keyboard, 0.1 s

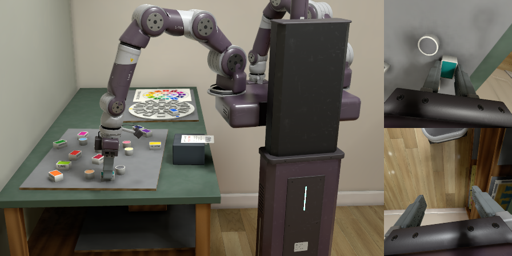R 272 560 1907, 0 100 0, -98 0 -19, 94. L -267 603 1343, -12 99 -3, 19 0 -98, 29. Base. Camera 637, 0 32 95, 100 0 0

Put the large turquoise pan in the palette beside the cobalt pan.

L> r6 x5
